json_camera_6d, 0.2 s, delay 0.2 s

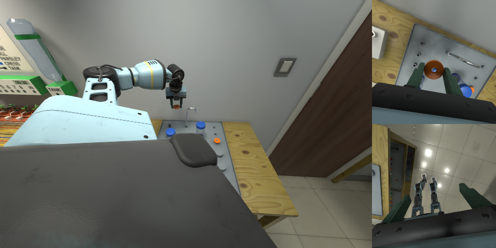R 292 289 57, 0 77 64, 41 58 -71, 110. L -58 -111 763, -3 65 76, 99 -6 9, 42. Base. Head 66 39. Camera 608, 0 -77 -63
{"right": {"position": [0.292, 0.289, 0.057], "rotation": [0.913, -0.260, 0.314, 0.407, 0.580, -0.705], "gripper": 0.110}, "left": {"position": [-0.058, -0.111, 0.763], "rotation": [-0.104, -0.757, 0.645, 0.994, -0.062, 0.088], "gripper": 0.042}, "base": [0.000, 0.000, 0.000], "head": [1.151, 0.686]}

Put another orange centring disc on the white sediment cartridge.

{"right": {"position": [0.293, 0.290, 0.056], "rotation": [0.913, -0.261, 0.312, 0.407, 0.581, -0.705], "gripper": 0.110}, "left": {"position": [-0.058, -0.111, 0.761], "rotation": [-0.104, -0.758, 0.643, 0.994, -0.061, 0.088], "gripper": 0.036}, "base": [-0.058, 0.022, 0.166], "head": [1.151, 0.686]}
